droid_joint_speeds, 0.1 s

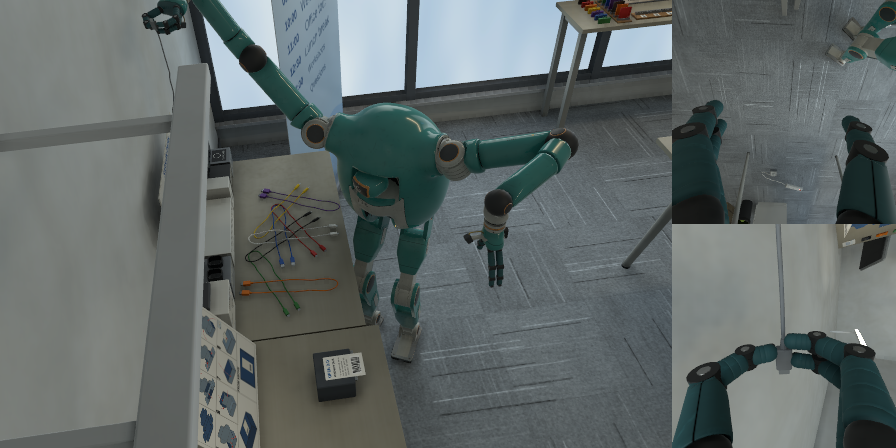R joints 50 134 23 29 124 -92 -119, 294 -622 1547, 98 6 -20, -7 100 -1, 9, tips 0 -15 130, 12 8 130, -12 14 131. L joints 83 122 -60 126 -68 82 -122, 332 422 995, 1 1 -100, -86 -51 -1, 126, tips 0 75 145, 12 -74 147, -12 -74 147. Torso joints 431. Base. Camera 1586 554 2312, -65 -32 -69, -40 92 -5

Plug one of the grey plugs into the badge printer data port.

[0.28, -0.09, 0.05, 0.49, 0.03, -0.14, 0.35, 1.00, 0.000, 0.000, 0.000, 0.000, 0.000, 0.000, 0.000, 0.000, 0.000, 0.00, 0.00, 0.00, -0.01, 0.00, 0.00, -0.01, 0.00, 0.000, 0.000, 0.000, 0.000, 0.000, 0.000, 0.000, 0.000, 0.000, 0.000, 0.000, 0.000, 0.00]
